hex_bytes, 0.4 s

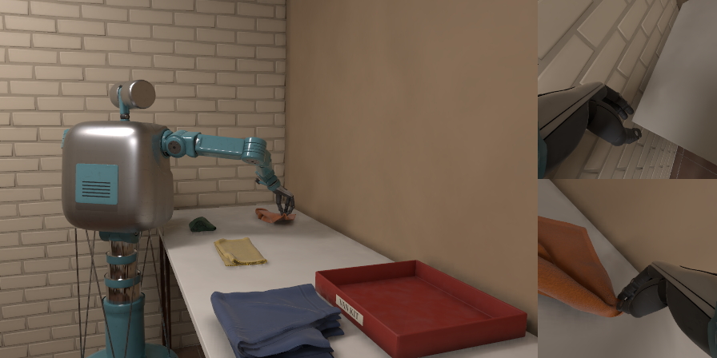R 76 451 2069, 1 100 0, 92 -1 39, 1, tips 15 36 125, 21 51 126, 3 53 125. L -580 367 2266, 0 100 0, -24 0 -97, 30, tips 15 -24 124, 21 -69 126, 4 -70 126. Base. Camera 520, 0 14 99, 100 -1 0

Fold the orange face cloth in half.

5A96687BE80280386CFFF800800800800800800800800800800800800800800800AEE800800800800800800800800800800800800
